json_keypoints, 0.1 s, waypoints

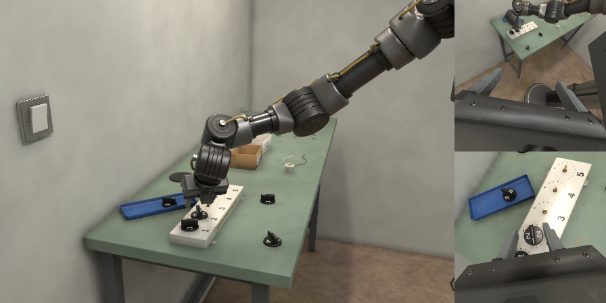R 512 -585 75, -9 -64 -77, -99 15 -1, 50. L 392 63 485, -5 -73 -68, -100 6 1, 110. Camera 904 348 554, -43 -84 -32, -89 45 0
{"right": {"points": [522.4, -508.8, 166.4, 546.3, -590.5, 74.8, 476.7, -580.0, 74.3]}, "left": {"points": [398.4, 151.3, 566.2, 327.6, 67.0, 485.7, 457.3, 59.6, 484.2]}}

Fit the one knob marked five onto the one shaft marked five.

{"right": {"points": [512.6, -528.0, 191.8, 550.7, -604.9, 100.9, 480.4, -607.3, 100.6]}, "left": {"points": [398.0, 150.9, 565.9, 327.2, 66.6, 485.2, 457.0, 59.2, 483.8]}}
